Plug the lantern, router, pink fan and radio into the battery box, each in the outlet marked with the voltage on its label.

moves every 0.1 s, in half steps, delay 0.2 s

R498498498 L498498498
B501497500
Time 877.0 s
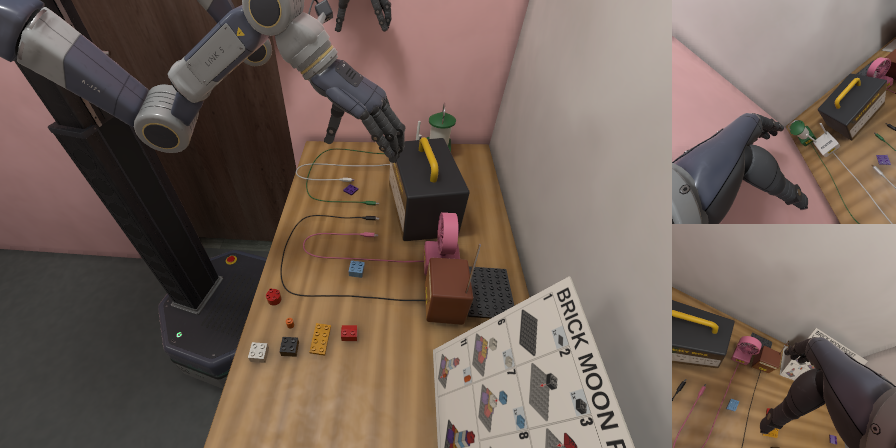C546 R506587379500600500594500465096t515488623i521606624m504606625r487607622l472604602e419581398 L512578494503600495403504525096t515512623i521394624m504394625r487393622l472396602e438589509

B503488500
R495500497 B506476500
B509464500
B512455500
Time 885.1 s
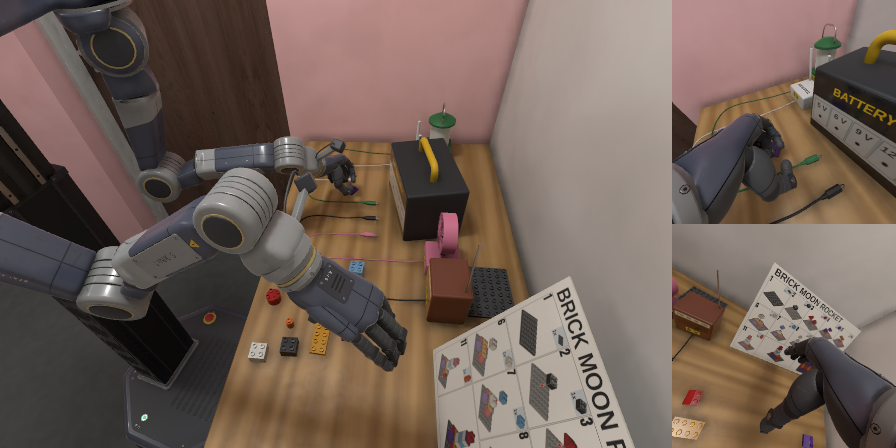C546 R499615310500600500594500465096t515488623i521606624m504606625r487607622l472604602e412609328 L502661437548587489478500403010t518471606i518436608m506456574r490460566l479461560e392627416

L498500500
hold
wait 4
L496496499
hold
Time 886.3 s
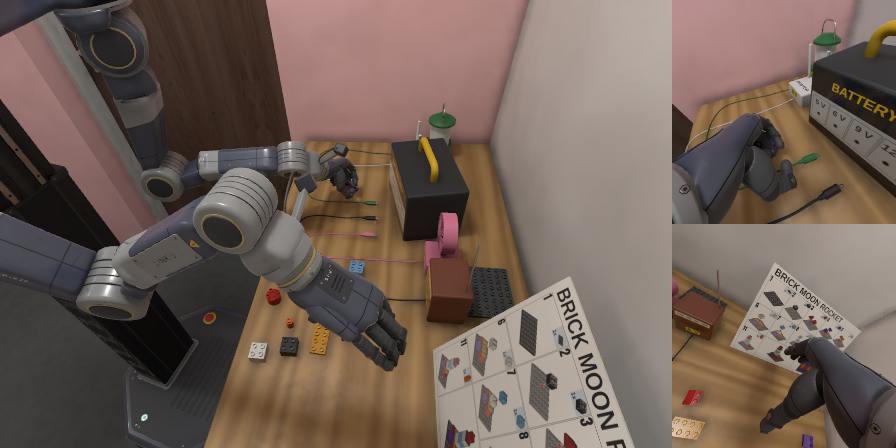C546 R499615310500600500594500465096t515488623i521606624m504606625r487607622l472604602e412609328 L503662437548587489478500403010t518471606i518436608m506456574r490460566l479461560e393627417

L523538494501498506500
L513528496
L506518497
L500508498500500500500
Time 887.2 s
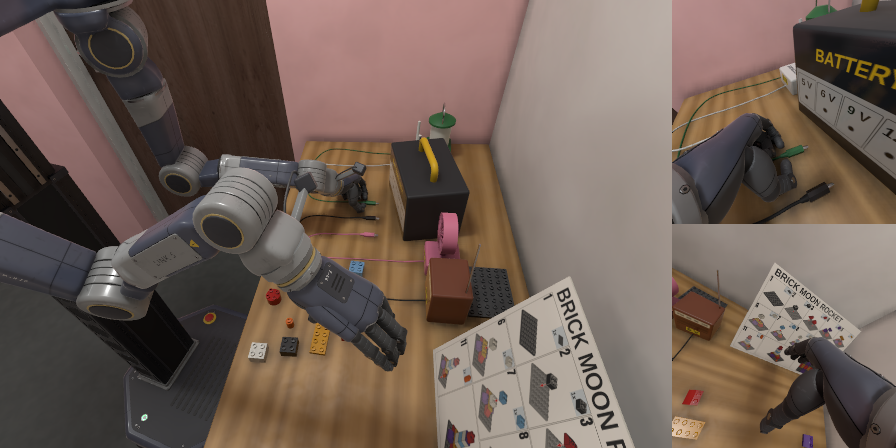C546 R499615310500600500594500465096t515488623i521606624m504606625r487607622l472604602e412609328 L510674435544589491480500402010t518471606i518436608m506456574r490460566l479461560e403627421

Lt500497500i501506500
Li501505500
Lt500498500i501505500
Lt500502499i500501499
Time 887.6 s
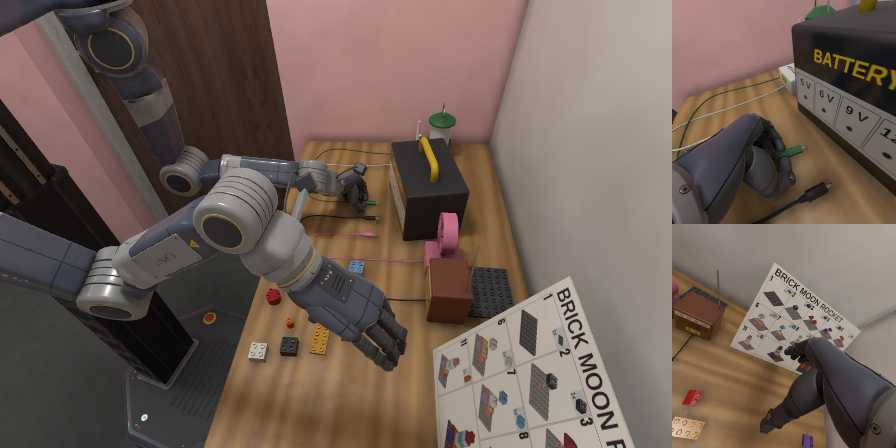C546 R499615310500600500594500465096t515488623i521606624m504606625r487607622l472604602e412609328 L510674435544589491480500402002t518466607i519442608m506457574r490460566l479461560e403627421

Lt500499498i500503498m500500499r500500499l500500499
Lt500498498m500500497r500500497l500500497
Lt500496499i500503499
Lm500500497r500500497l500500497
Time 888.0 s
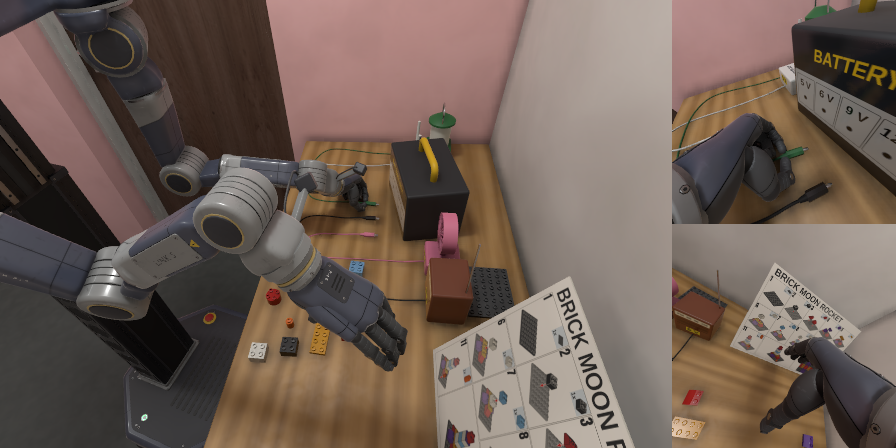C546 R499615310500600500594500465096t515488623i521606624m504606625r487607622l472604602e412609328 L510674435544589491480500402001t518467606i519445608m506457574r490460566l479461560e403627421

Li501504498m500500497r500500497l500500497
Lt501496498m500500497r500500497
Li501504498m500500497r500500497l500499498
hold
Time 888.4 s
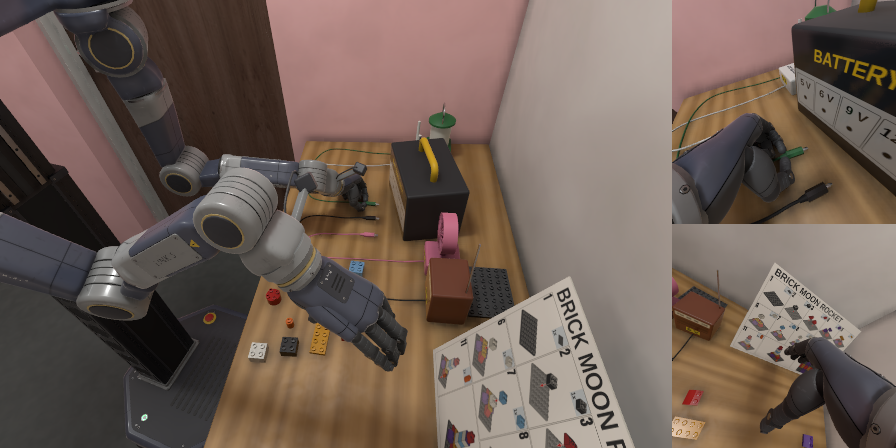C546 R499615310500600500594500465096t515488623i521606624m504606625r487607622l472604602e412609328 L510674435544589491480500402000t517466607i519445608m507456570r490460562l479461556e403627421

Lm500500497r500499498l500499499
hold
hold
L498474498t500496498m500499499r499499499l500499499
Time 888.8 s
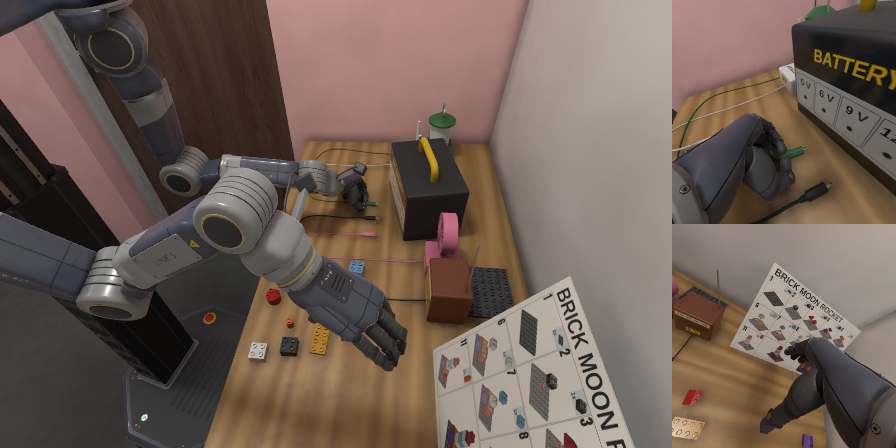C546 R499615310500600500594500465096t515488623i521606624m504606625r487607622l472604602e412609328 L510674435544589491480500402001t518466607i519445608m507456567r490459559l478460554e403627421

L499450496500498500500
L501444482498492500500
L502452465496486501500
L505470448492478499500e548494516
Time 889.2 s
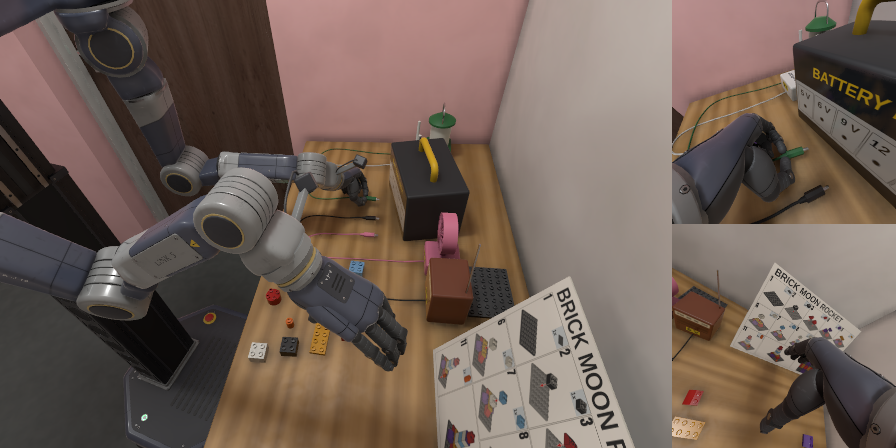C546 R499615310500600500594500465096t515488623i521606624m504606625r487607622l472604602e412609328 L510668434544589491481500402001t518466607i519445608m507455565r490458558l478459553e404627421

L509488439490474500500
L508496442492474501500
L507498446492476501500
L503498461494482501500
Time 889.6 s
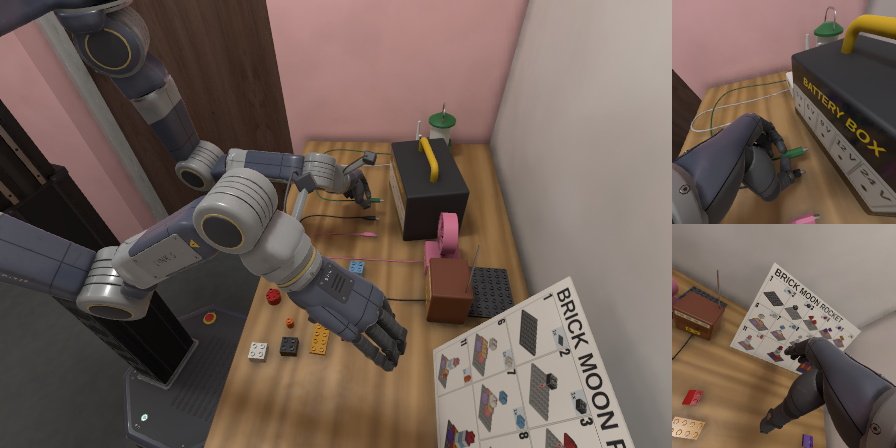C546 R499615310500600500594500465096t515488623i521606624m504606625r487607622l472604602e412609328 L512662424545589493496494400001t518466607i519445608m507455565r490458558l478459553e413626423

L499496474496490501500
L500496488498496500500
L499498496
hold
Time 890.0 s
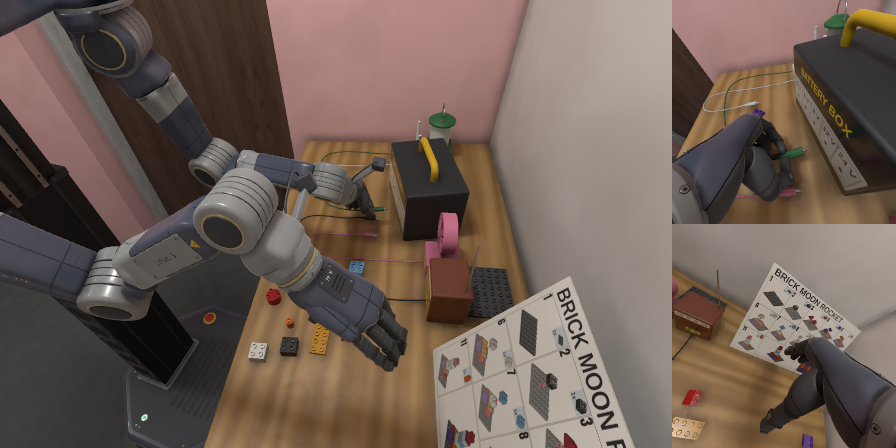C546 R499615310500600500594500465096t515488623i521606624m504606625r487607622l472604602e412609328 L513662415545589496510490401001t518466607i519445608m507455565r490458558l478459553e422624422

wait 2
L511498502500498500500
L525498504500496500500
L527498501
L523498502500498500500
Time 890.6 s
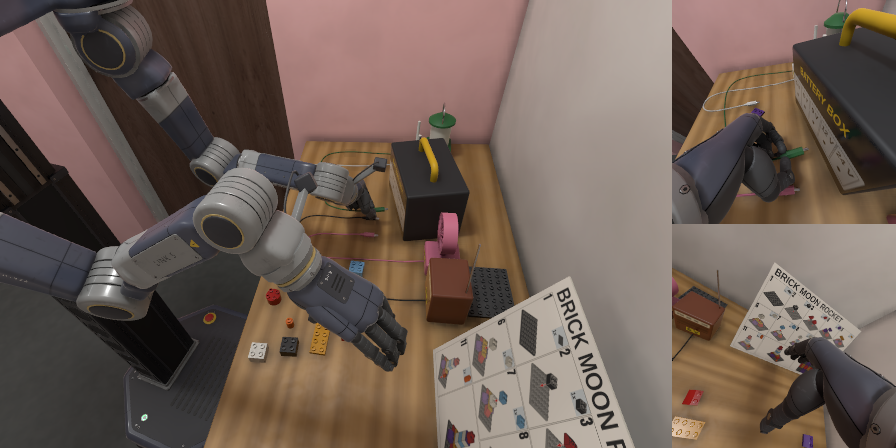C546 R499615310500600500594500465096t515488623i521606624m504606625r487607622l472604602e412609328 L515662415545589496511490401001t517466607i519445608m507455565r490458558l478459553e423623422

L516498501
L510498498
L508498499
L506498501
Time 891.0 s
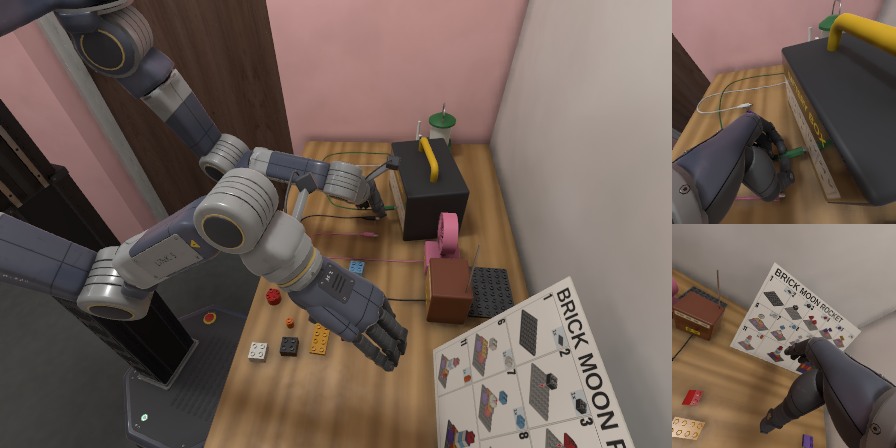C546 R499615310500600500594500465096t515488623i521606624m504606625r487607622l472604602e412609328 L520662415545589497513490401001t517466607i519445608m507455565r490458558l478459553e429621422

hold
L504496499
hold
hold
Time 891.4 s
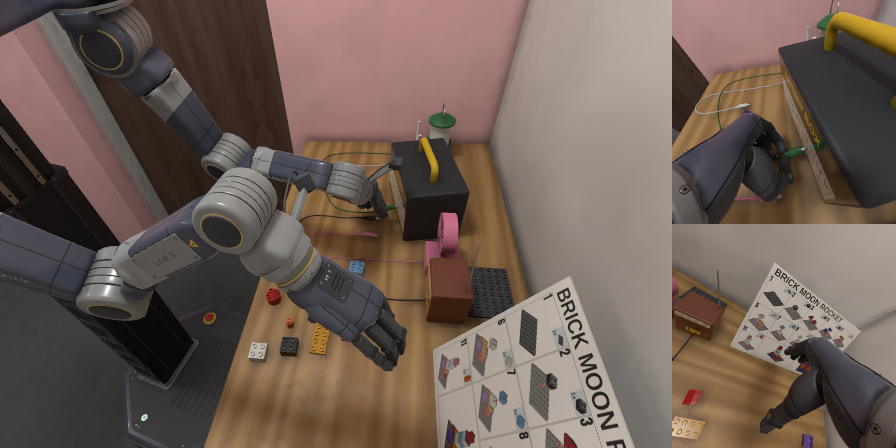C546 R499615310500600500594500465096t515488623i521606624m504606625r487607622l472604602e412609328 L521662415545589497513490401001t517466606i519445608m507455565r490458558l478459553e430621421

L504496499
Lt502493497i501508496m500500501
L504498499t503489494i502512493
L504500501t503487493i503514491m500500499r500499499
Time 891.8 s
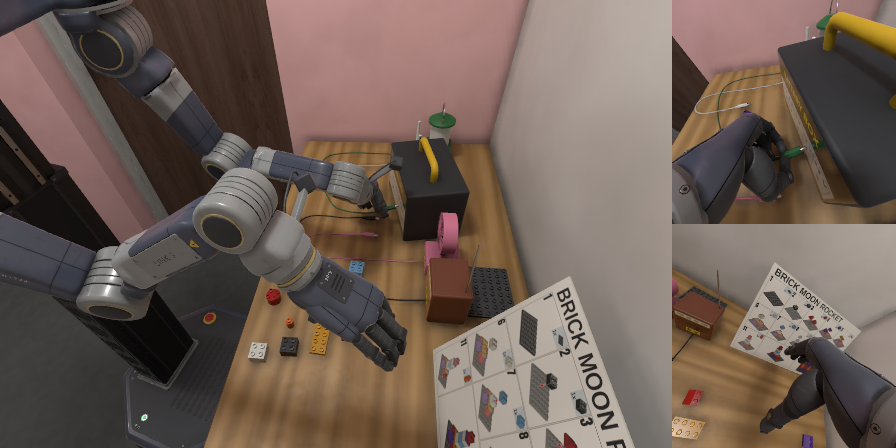C546 R499615310500600500594500465096t515488623i521606624m504606625r487607622l472604602e412609328 L521662415545589497513490401001t516466606i519444609m507455565r490458558l478459553e431621421

L504498501t503486493m500500498l500500499
L506496499r500499498
Lm500500498
Ll501499499
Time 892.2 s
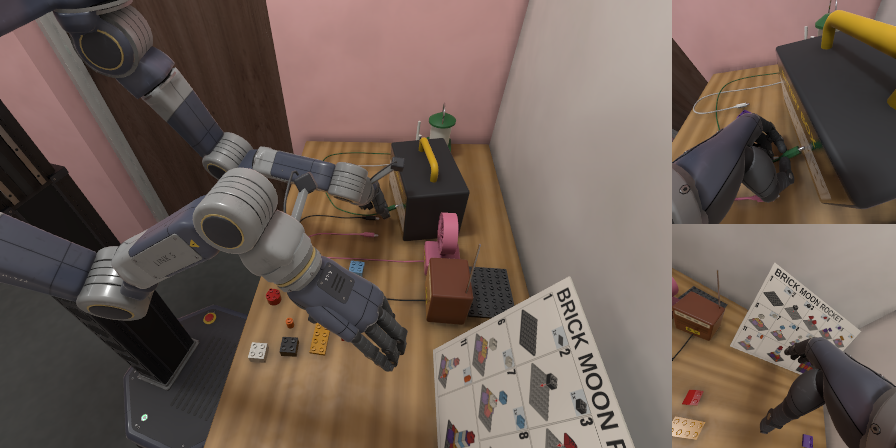C546 R499615310500600500594500465096t515488623i521606624m504606625r487607622l472604602e412609328 L522663415545589497513490401001t517466607i519444609m507455565r490458557l478459552e431620421

hold
hold
hold
hold
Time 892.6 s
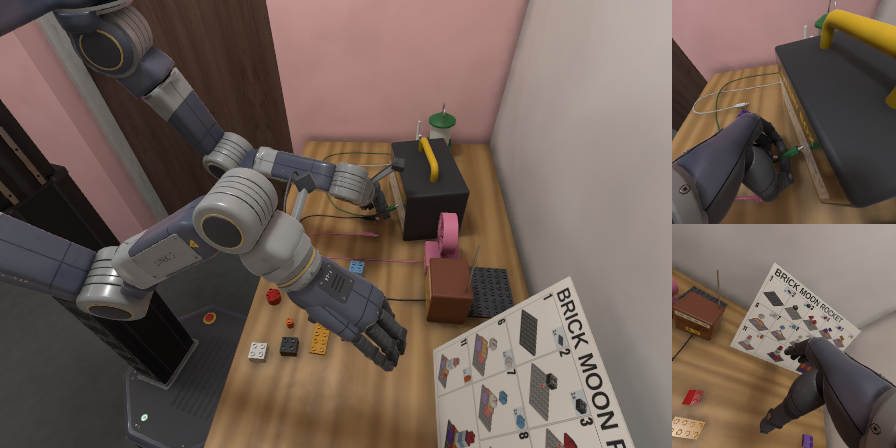C546 R499615310500600500594500465096t515488623i521606624m504606625r487607622l472604602e412609328 L522663415545589497513490401001t517466607i518444609m507455563r490457556l478458551e431620421

hold
hold
L498496500
L496496503
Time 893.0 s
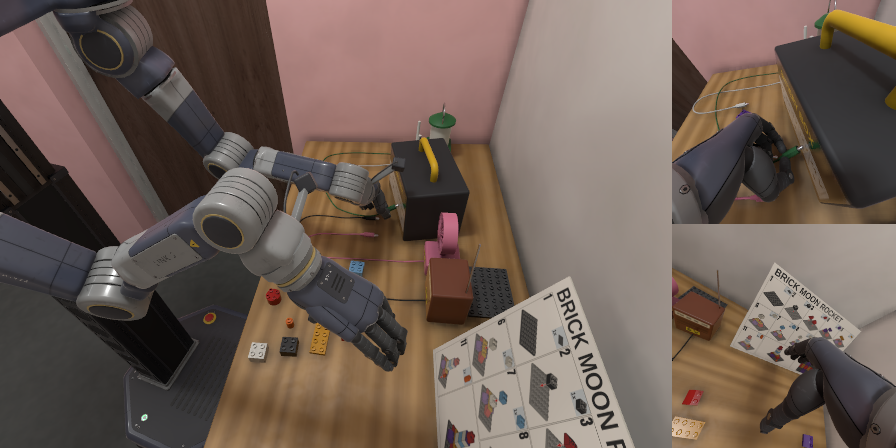C546 R499615310500600500594500465096t515488623i521606624m504606625r487607622l472604602e412609328 L523663415545589497513490401001t517466607i518444609m507455563r490457556l478458551e431620421

hold
hold
hold
L489498498
